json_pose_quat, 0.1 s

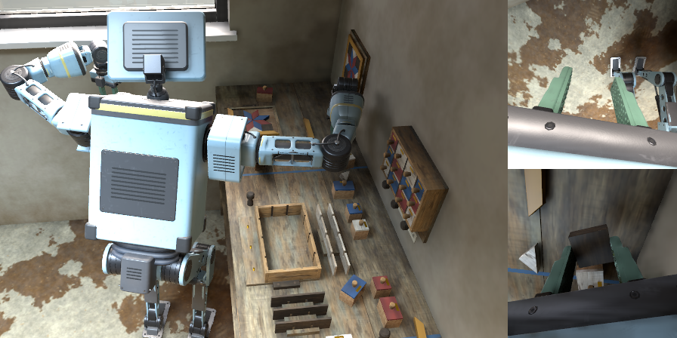R 393 -610 83, 0 0 -100, 61 -79 0, 43. L 415 319 114, -1 0 -100, -25 -97 1, 49. Base. Camera -1088 -492 1211, 73 10 -68, 16 -99 2
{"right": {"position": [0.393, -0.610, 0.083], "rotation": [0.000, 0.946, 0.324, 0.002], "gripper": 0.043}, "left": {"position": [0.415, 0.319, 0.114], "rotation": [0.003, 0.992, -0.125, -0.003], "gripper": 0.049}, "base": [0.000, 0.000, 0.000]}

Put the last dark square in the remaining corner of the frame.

{"right": {"position": [0.404, -0.590, 0.121], "rotation": [-0.008, 0.952, 0.307, 0.001], "gripper": 0.035}, "left": {"position": [0.415, 0.318, 0.114]}}
